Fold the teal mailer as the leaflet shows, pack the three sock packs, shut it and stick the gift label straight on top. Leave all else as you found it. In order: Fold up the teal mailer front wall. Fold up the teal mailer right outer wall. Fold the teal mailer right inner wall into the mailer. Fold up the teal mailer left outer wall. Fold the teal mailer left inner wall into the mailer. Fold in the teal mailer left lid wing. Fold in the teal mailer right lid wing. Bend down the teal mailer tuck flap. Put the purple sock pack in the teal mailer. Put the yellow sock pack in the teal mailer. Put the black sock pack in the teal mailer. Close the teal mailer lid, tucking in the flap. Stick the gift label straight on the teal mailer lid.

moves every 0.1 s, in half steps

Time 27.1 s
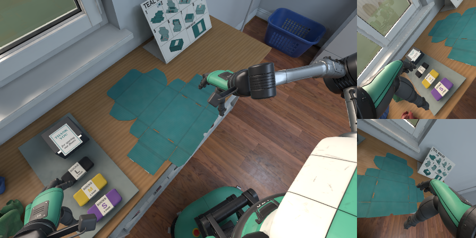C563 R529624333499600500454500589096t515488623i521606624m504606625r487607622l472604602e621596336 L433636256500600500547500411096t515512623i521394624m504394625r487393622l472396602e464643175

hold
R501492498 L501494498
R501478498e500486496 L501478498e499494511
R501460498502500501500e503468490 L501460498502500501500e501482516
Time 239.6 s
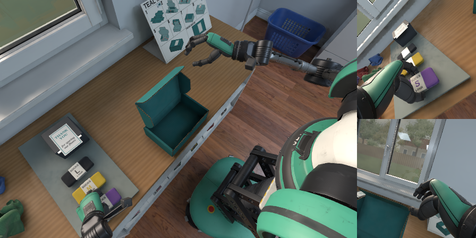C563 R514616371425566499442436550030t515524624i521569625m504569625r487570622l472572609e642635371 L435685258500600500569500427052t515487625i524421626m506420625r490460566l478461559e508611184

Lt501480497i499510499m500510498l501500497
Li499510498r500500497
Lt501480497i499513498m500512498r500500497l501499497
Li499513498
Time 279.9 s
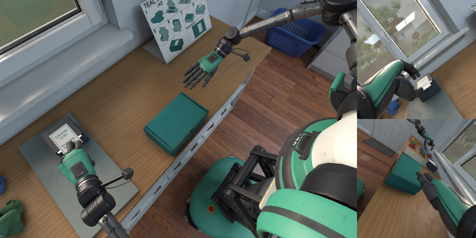C563 R533667384485598486421480442029t556604574i527643596m504653602r483645597l460623585e626581392 L423650295460577550548564440030t515476624i524431625m506431625r490460566l478461559e513635198

R495498520507490499500e487504500 L459502474
L488500492501494503500
L500498500
R500500500
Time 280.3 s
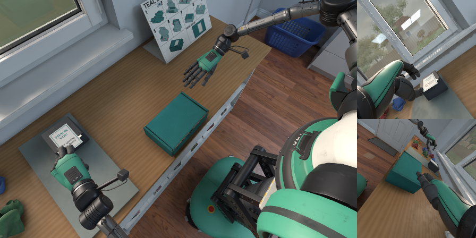C563 R532666387486598489424482437029t556604574i527643596m504653602r483645597l460623585e625581392 L418650292455575549551567445030t515476624i524431625m506431625r490460566l478461559e515637199

L498508504503500504500
L493530510508500506500
L491548520513502511500
L488556521515500511500e444436487
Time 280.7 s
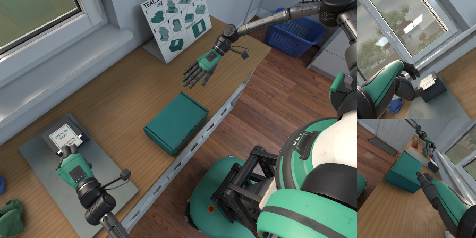C563 R532667387486598489424482438029t556604574i527643596m504653602r483645597l460623585e624582392 L416656295451569553546573449030t515476624i524431625m506431625r490460566l478461559e512633199

L476566513517496515500e446452512
L471574519524498520500e459494553
L471558528520500518500
L478530532509502509500
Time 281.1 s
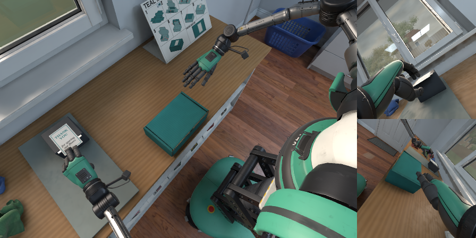C563 R532667387486598489424482438029t556604574i527643596m504653602r483645597l460623585e625582392 L409668299442555561538584461030t515476624i524431625m506431625r490460566l478461559e503630207

L480508528
L480502524
L480502524
L478502523
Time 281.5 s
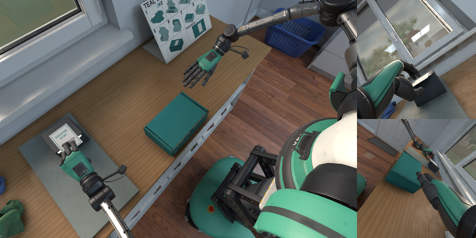C563 R532666387486598489424482438029t556604574i527643596m504653602r483645597l460623585e625582392 L405669303442555561538584461030t515476624i524431625m506431625r490460566l478461559e500630215

L482502518
hold
hold
Li500501500
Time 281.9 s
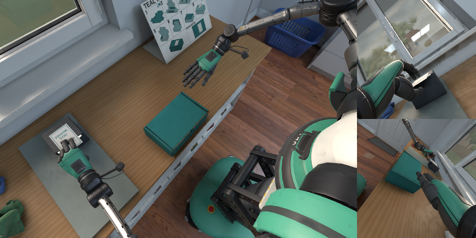C563 R532667387486598489424482438029t556604574i527643596m504653602r483645597l460623585e624582392 L403669306442555561538584460030t515476624i524431625m506431625r490460566l478461559e498630218

Lt500495500i500505500m500505500
hold
Li500505500m500505500
Lt500496500i500505500m500505500
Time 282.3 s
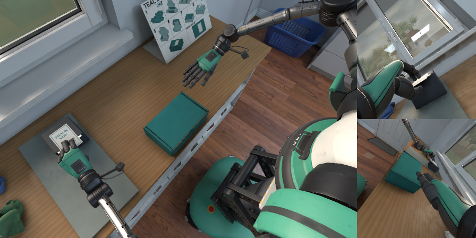C563 R532667387486598489424482438029t556604574i527643596m504653602r483645597l460623585e624582392 L403669305442555561538584460021t515471624i524435625m506436625r490460566l478461559e499630218

Li500505500m500505500
Lt500497500i500505500m500505500
Lt500497500i500506500m500505500
Lt500496500i500506500m500505500
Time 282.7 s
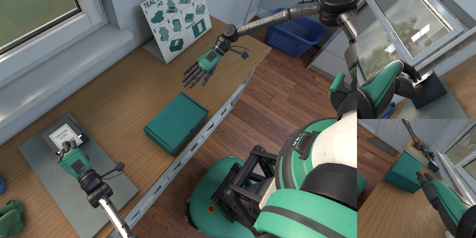C563 R532667387486598489424482438029t556604574i527643596m504653602r483645597l460623585e624582392 L403669305442555561538584460010t516467624i524442626m506442625r490460566l478461559e499630218

Li500506500m500505500
Lt499496500i500506500m500505500
Lt499496500i500501499m500505500
Lt500496500m500500499
